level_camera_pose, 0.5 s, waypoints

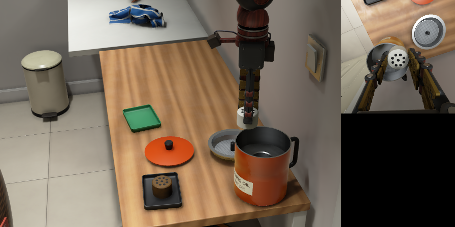R 152 607 990, -1 100 0, 14 0 99, 46. Camera 816, -2 53 85, 100 4 0
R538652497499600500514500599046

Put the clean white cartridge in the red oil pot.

R546655488500600500514500599036
